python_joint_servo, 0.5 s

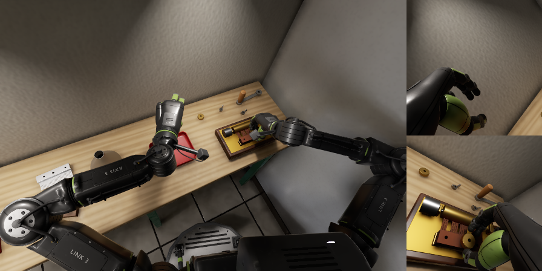R joints 113 47 -101 118 70 -74 73, 486 -151 94, 3 1 -100, 100 4 4, 31, tips 15 24 124, 24 70 126, 6 69 125, -10 41 65, -21 38 58. L joints 114 57 -95 130 35 -64 78, 518 148 217, 64 -9 -76, -74 17 -65, 33, tips 15 -23 125, 23 -70 125, 6 -71 125, -10 -40 66, -22 -39 60. Torso joints 245. Base. Camera 111 175 799, 47 -15 -87, -12 -99 10
right.servo_j([1.978, 0.824, -1.769, 2.065, 1.216, -1.289, 1.279])
right.gripper.move(0.031)
right.move_thumb(0.015, 0.024, 0.124)
right.move_index(0.024, 0.070, 0.126)
right.move_middle(0.006, 0.069, 0.125)
right.move_ring(-0.010, 0.041, 0.065)
right.move_little(-0.021, 0.038, 0.058)
left.servo_j([1.986, 0.991, -1.666, 2.273, 0.604, -1.121, 1.364])
left.gripper.move(0.033)
left.move_thumb(0.015, -0.023, 0.125)
left.move_index(0.023, -0.070, 0.125)
left.move_middle(0.006, -0.071, 0.125)
left.move_ring(-0.010, -0.040, 0.066)
left.move_little(-0.022, -0.039, 0.060)
torso.move(0.245)
base.move(0.000, 0.000, 0.000)

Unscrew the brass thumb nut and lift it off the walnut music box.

right.servo_j([2.058, 0.438, -1.912, 1.811, 1.470, -1.785, 2.270])
right.move_thumb(0.014, 0.024, 0.124)
right.move_middle(0.007, 0.069, 0.125)
right.move_ring(-0.010, 0.040, 0.066)
right.move_little(-0.021, 0.039, 0.060)
left.servo_j([1.983, 0.993, -1.667, 2.277, 0.598, -1.121, 1.368])
left.move_thumb(0.015, -0.022, 0.124)
left.move_index(0.023, -0.071, 0.125)
left.move_middle(0.006, -0.071, 0.126)
torso.move(0.247)
